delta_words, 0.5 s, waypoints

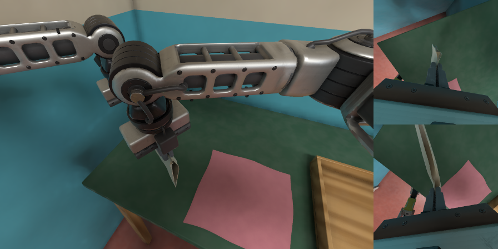R -45 305 227, 8 98 16, 83 -15 54, 3. L -139 305 371, 7 99 15, 83 -14 54, 3. Base. Camera 476, 0 69 72, 100 0 0

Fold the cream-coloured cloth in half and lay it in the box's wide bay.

R left 7 up 4 near 11 cw 2 close 3 L left 3 up 3 near 8 cw 2 open 2 B500500500
